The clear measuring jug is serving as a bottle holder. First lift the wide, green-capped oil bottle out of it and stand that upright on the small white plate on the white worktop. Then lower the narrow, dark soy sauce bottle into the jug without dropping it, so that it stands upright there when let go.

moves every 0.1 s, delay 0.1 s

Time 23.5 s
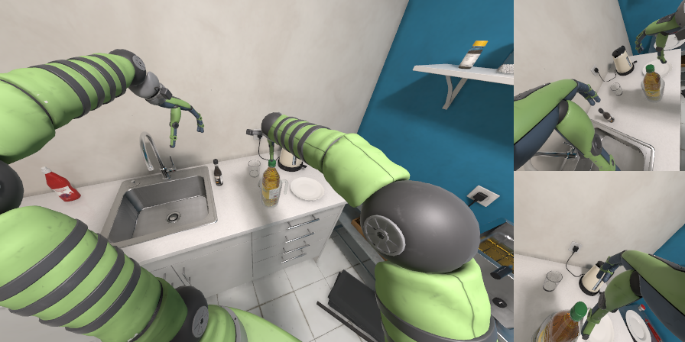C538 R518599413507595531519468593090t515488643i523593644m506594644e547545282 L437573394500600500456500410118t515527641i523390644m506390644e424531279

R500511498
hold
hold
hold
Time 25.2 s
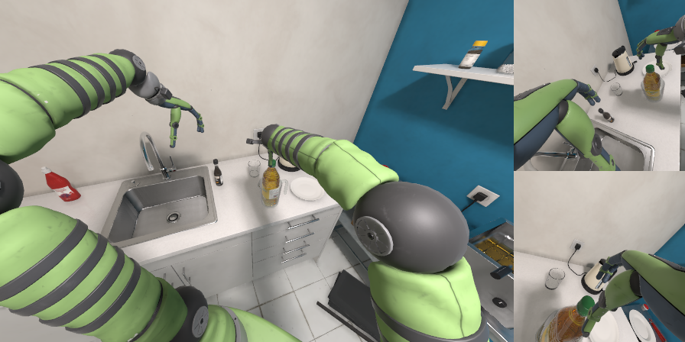C538 R518606413506595532519467593080t515493644i523588644m506588644e545546282 L437573394500600500456500410118t515527641i523390644m506390644e424531279

R501539502t500512502i500488500m500488500
R501532500t500512501i500488500m500488500
R500519499t500511501i500488500m500488500
Rt500511501i500488500m500488500
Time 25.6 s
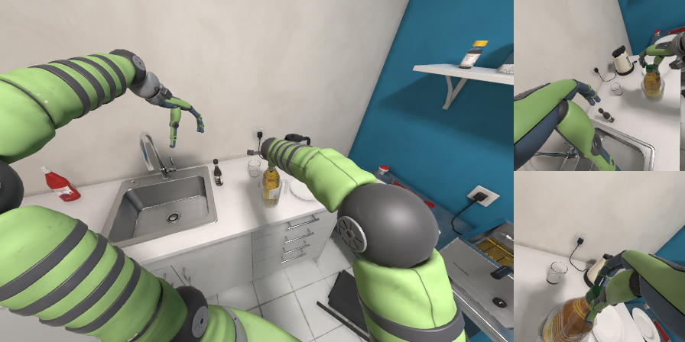C538 R518618414507595532518467593050t515507646i523573644m506573644e541549284 L437573394500600500456500410118t515527641i523390644m506390644e424531279

Rt499500500i500488500m500488500
R501500498t500506501i499497499m500500499
R501500497t501521501i498490495m500498497
R500500496t502538499i497484492m500495495
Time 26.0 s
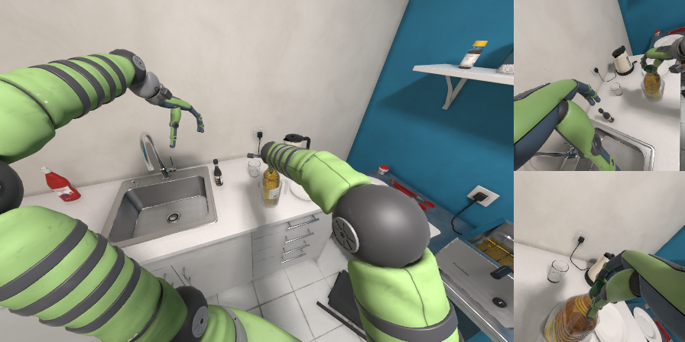C538 R518621415507594532518467593037t515511646i524564645m506563645e540549285 L437573394500600500456500410118t515527641i523390644m506390644e424531279

Rt502537498i497479491m500490495
Rt502536497i497474490m500485495
R501498498t503534498
hold
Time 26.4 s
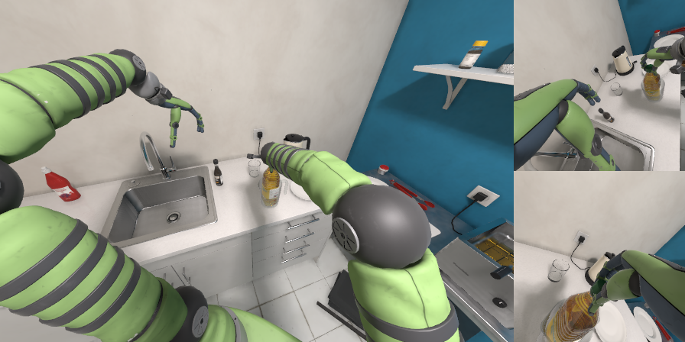C538 R518621414507595532518468593032t514520647i523567644m506567644e540549284 L437573394500600500456500410118t515527641i523390644m506390644e424531279

hold
hold
Rt504528498i497480493m500488496
Rt505523499i497483494m500490496
